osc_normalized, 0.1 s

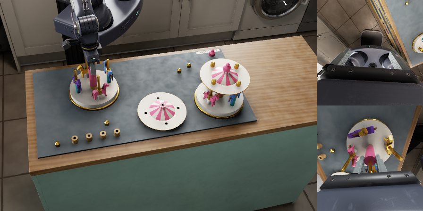R 248 -483 148, 0 0 -100, -70 71 0, 31. L 304 55 423, 0 0 -100, 0 -100 0, 110. Base. Camera 919 -1418 1276, -24 60 -76, 90 42 6

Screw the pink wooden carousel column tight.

[0.000, 0.000, 0.000, -0.001, 0.000, -0.083, 1.00, 0.000, 0.000, 0.000, 0.000, 0.000, 0.000, -1.00, 0.000, 0.000, 0.000]
